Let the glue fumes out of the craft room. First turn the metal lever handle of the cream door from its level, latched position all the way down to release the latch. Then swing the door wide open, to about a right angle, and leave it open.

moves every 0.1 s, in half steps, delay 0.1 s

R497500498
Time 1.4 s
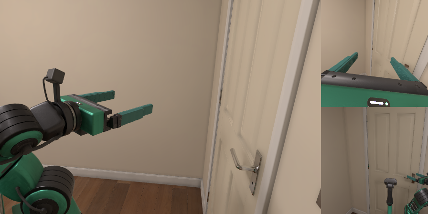C520 R480544386557507582582508443128e352523347

R507504500497500501500e525484497
R521510504491500499500e529484485
R543522511483500501500e551470490
R565534518473500502487
R584546525464498501500
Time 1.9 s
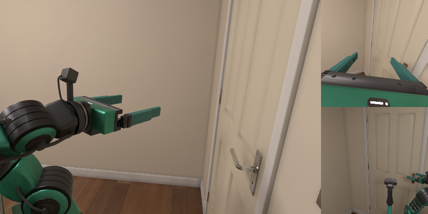C520 R487548388557515581582503442116e354522344

R596552528460498500473
R602552530455498500500
R600550529452496500470
R598550529452494500500
R601552532452494500483
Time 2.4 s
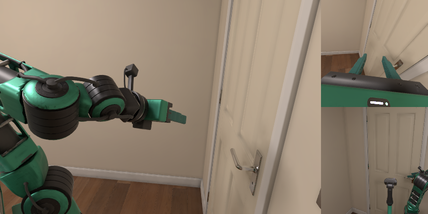C520 R514563396553547570584481450058e379507353

R599552531451494499500
R599552531450492501500
R596550528451492499500
R594550527451490499500
R586546525455490500500
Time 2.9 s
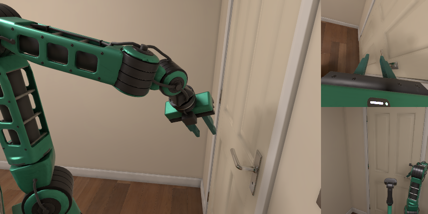C520 R544579406546577543588461474042e411499366

R574542521461492501500
R553530513471494500500
R537520509479496499500
R519510503489500498500
hold
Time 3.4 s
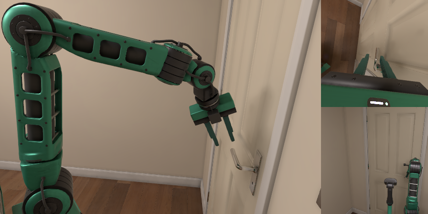C520 R557587410544586526590458489042e426499373

R499498497498500499500
hold
hold
R506506499
R517520504
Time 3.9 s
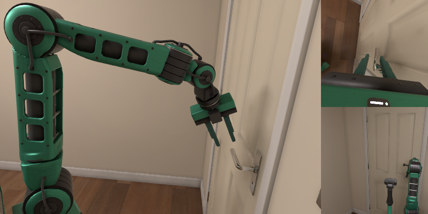C520 R558588410544586525590457490042e427499373

R531536508
R537550512502502501500
R541558514
R535558515
R525544513
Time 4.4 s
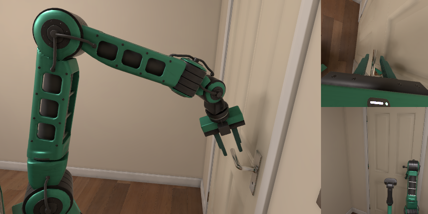C520 R568602414543587525590458488042e441502379

R512524508501500498460
R505512503501500498460
R504508500500500500460
R503506499500500500472
hold
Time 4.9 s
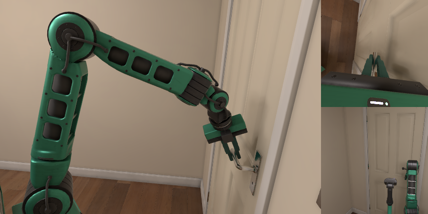C520 R570606415544586526590458488016e444502380

R503504499
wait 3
R502510497492498502500
R503518495483498501500
R501526491472498503500
R501532487466498504500
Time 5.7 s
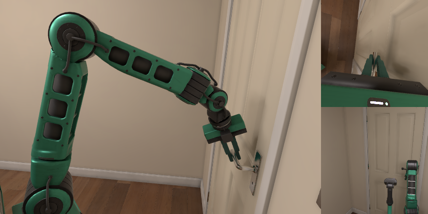C520 R570608415544588521590458490016e444503382

R501532484463498505500
R500532481463498505500
R500532478461498506500
R500534474461498506500
R500532471462498507500
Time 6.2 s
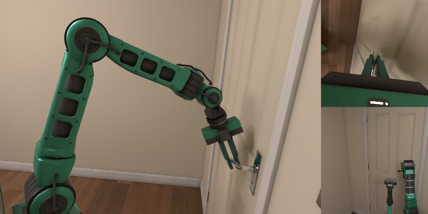C520 R570615411541590488591460505016e450506395

R499530468462498507500
R500528467462500507500
R498526466465500506500
R499522468472498506500
R498518473480498506500
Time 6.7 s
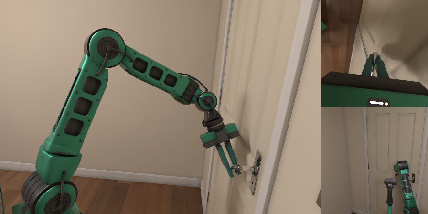C520 R569620407538584461592465516016e455511407

R499516476487500506500
hold
hold
hold
R484512485497502505500
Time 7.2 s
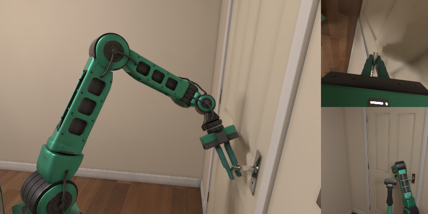C520 R570621405538580454593467519017e456513412

R470512488497504505500
R448512493497508505500
R433512497500510504500
R415510507504512505500
R403506518512514503500
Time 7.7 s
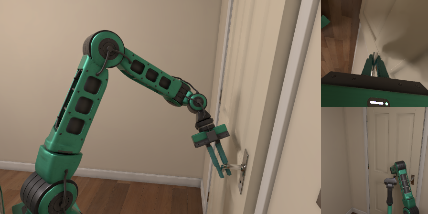C520 R557621408535581453594466511016e450510410

R400498531521516501500
R405492541527516498500
R415488543531514496500
R421486545534512496500
R429484544533510493500
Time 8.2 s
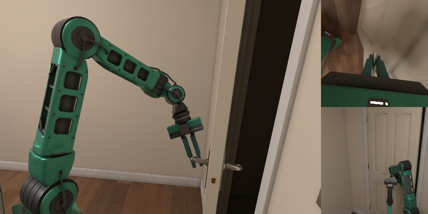C520 R536618419534588468591461489016e438503397

R433482545531508492500
R432480547533510490500
R430478550531510489500
R425478554529510488500
R421478556528512490500
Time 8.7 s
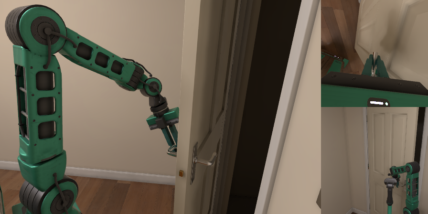C520 R517611434544590492582457462016e420499374

R426484552522510492500
R435490546513508494500
R453494532507504497500
R471498519503500499526
R485500509502500501500
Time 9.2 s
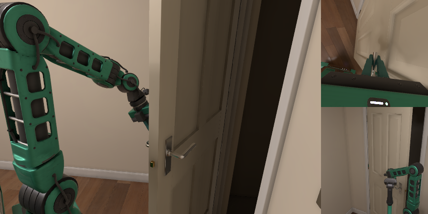C520 R503608444549587499574457449016e415499370

R487502506
R491502503
R494502501
hold
hold
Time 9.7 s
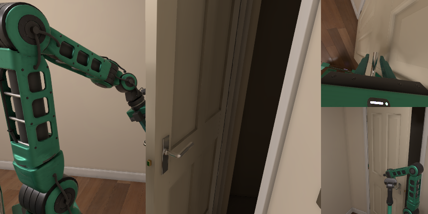C520 R501608445548587499575458449042e416499370

hold
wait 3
R494496498
hold
R497496498
hold
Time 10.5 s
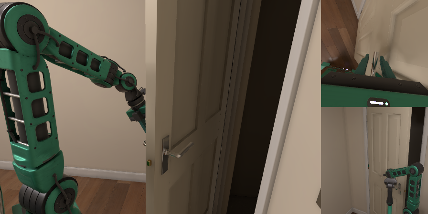C520 R501608445548588499575458449042e415499369

hold
R487480499
R473460497499496502500
R455440492500490504500
R440428483497484508500
R429424466499476509500e479508437
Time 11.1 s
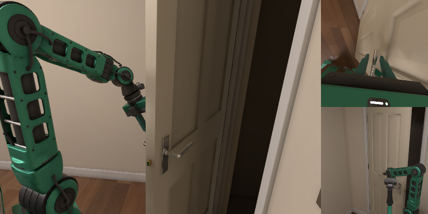C520 R496601445547588501578459452042e412499363

R429432452498470511495
R433438433501468510500
R442448424502468508481
R454452416505466508500
R466454409505464508481
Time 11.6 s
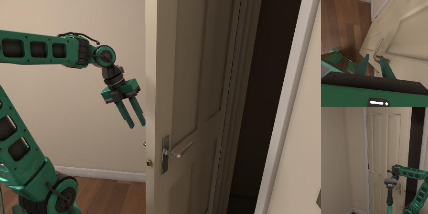C520 R477582428537592514591466478023e397510327

R481454404506464506500
R496458407508466503493
R512460408511466502500
R527462417512468500500
R545464427512468496500e519508481
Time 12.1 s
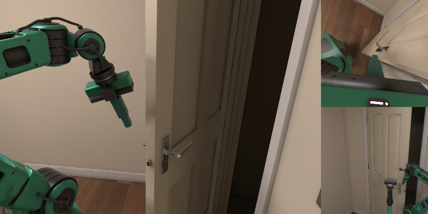C520 R475572406528591531595470504000e386524308

R561462435514466493500
R579466458516468494500
R590470482517470492500
R595480516516472489500
R586484543516478489500
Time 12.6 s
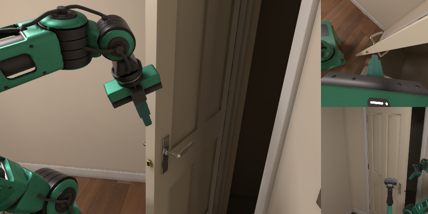C520 R494562392519584551588463528000e394527301

R565492565513484491500
R532496573510490492500
R504496560506494494500
R485498538
R475498524501500498500
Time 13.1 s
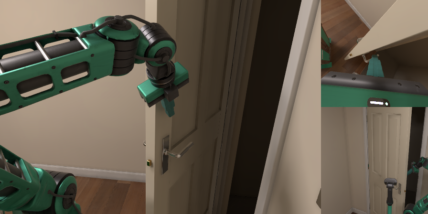C520 R508561407516577562581454537000e414525300

R471498515499498497500
R462498518
R453498525497498498500
R440498535495496497500
R430498543495494497500
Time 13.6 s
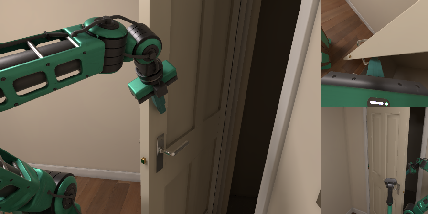C520 R499561415518578560579452539000e411525300

R420498551494492498500
R414498559494492498500
R411498564494492498500e533474531
R415498566494492498500e538470537
R421498568494492498500
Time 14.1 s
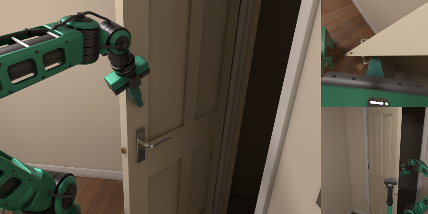C520 R477561430516581557575453546000e412522303

R421498571496492500500
R422498573496492500500
R425498576496492500500
R429498578498492499500
R431498582498492499500
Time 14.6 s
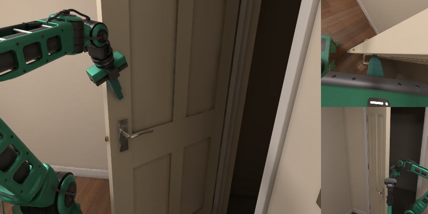C520 R457561451514584553571454554000e417514315

R432498584499492502500
R435498587499492502500
R439496587500492500500
R442498591500492500500
R444498590500492500500
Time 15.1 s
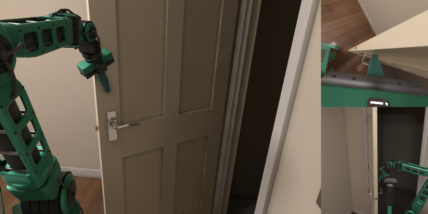C520 R441561472510585552567455559000e421506331

R448498592502492501500
R449498594503492502500
R454498597504492500500
R456500598503492499500
R460498600503492499500
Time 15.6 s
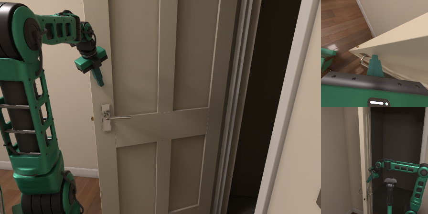C520 R428561498506584553563455563000e420500355

R463498602504492500500
R466498602507494500500
R471498598507494500500
R473498594507494500500
R479498589507494500500
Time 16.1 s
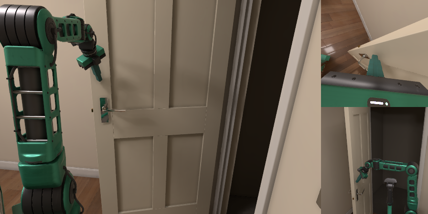C520 R418561528502582557559453566000e416500385

R483498582506494499500
R486498577506496499500
R488498571507496500500
R488498566507496500500e492520576
R492498561506498499500
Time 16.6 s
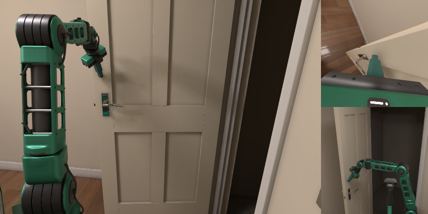C520 R414561550500580560556450566000e413503404

R489498557506498499500
R498500551506498499500
R498498544506498499500
R496498540506498499500
R493498533
